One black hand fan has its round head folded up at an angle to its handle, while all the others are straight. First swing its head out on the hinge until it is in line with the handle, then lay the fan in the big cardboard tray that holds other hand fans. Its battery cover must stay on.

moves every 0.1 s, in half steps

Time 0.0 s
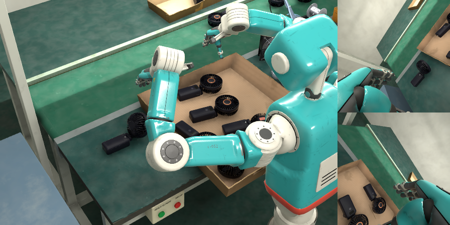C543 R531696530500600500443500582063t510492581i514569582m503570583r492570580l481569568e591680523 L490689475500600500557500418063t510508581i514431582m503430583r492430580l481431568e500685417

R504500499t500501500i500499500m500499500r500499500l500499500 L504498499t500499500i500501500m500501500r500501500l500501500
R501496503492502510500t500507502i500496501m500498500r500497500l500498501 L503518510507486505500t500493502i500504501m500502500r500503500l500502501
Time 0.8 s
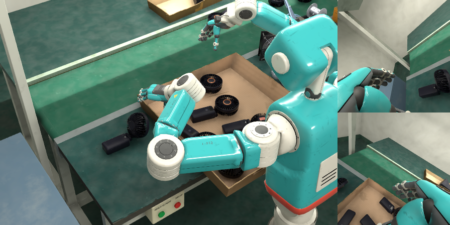C543 R527691534466589469447509584061t510495582i514566583m503567583r492567580l481566569e595685526 L489712489477594526587532463061t510505582i514434583m503433583r492433580l481434569e498692420

R493486514467506535500 L501574545535448516500
R495486513467506535500 L501574545535450516500
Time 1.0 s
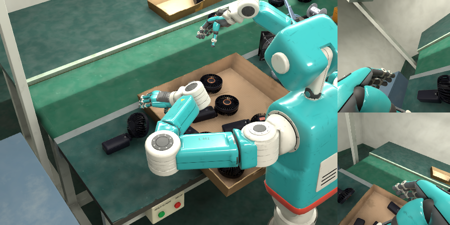C543 R526690535454579459447513584062t510495582i514567583m503567583r492567580l481567569e596688526 L488720494466588532590540484061t510505582i514433583m503433583r492433580l481433569e497697428

R493488513467508533500 L501574545535450516500e510552591
R493488513469508534500 L501574545535448516500
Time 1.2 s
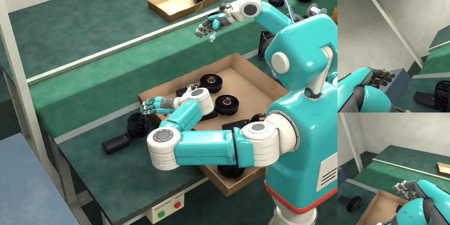C543 R524688537444568452448517584062t510495582i514567583m503567583r492567580l481567569e597690527 L488728499455582535589546506061t510505582i514433583m503433583r492433580l481433569e498703437

R493488513469506534500 L501574545534448518500
R494488511467506533500 L502574543532450518500
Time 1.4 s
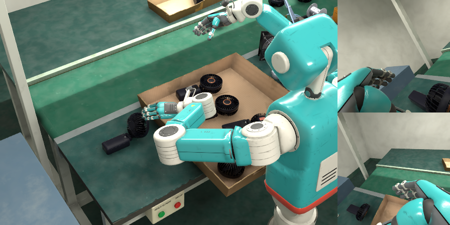C543 R523687538435554446448520583062t510495582i514567583m503567583r492567580l481567569e598693527 L488736504443575535582549529061t510505582i514433583m503433583r492433580l481433569e502709447

R492488510467506533500 L502570543531452515500
R494492506476506526500 L502552530524464511500
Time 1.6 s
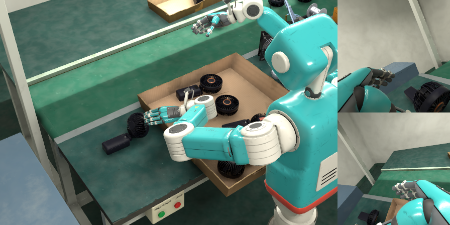C543 R522685540429540442447523582062t510495582i514567583m503567583r492567580l481567569e599696527 L488743509434568533574549547061t510505582i514433583m503433583r492433580l481433569e508716455

R497496501
hold
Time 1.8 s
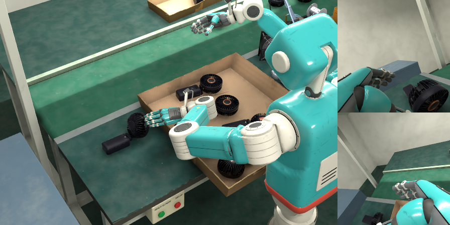C543 R522685540427536442447524582062t510495582i514567583m503567583r492567580l481567569e599698527 L488744510432566532571548551061t510505582i514433583m503433583r492433580l481433569e512718459

R502498494500500500500 L499498496500500500500
hold
